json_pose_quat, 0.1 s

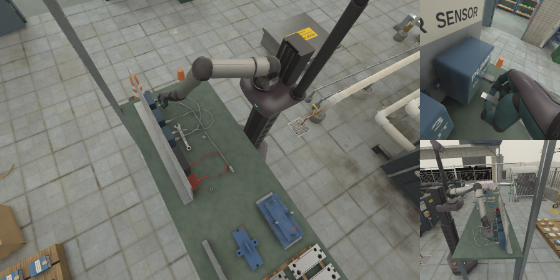R 559 -338 43, 38 1 -93, 9 -100 3, 4, tips 19 33 107, 18 59 108, 7 45 62, -10 43 55, -22 42 51. Base. Camera 732 508 1227, -25 -35 -90, -87 50 5
{"arm": {"position": [0.559, -0.338, 0.043], "rotation": [0.003, 0.980, 0.049, 0.194], "gripper": 0.004, "thumb": [0.019, 0.033, 0.107], "index": [0.018, 0.059, 0.108], "middle": [0.007, 0.045, 0.062], "ring": [-0.010, 0.043, 0.055], "little": [-0.022, 0.042, 0.051]}, "base": [0.000, 0.000, 0.000]}

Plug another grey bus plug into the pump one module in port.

{"arm": {"position": [0.567, -0.339, 0.043], "rotation": [0.008, 0.980, 0.050, 0.194], "gripper": 0.000, "thumb": [0.020, 0.041, 0.103], "index": [0.020, 0.050, 0.103], "middle": [0.007, 0.046, 0.062], "little": [-0.021, 0.042, 0.051]}}
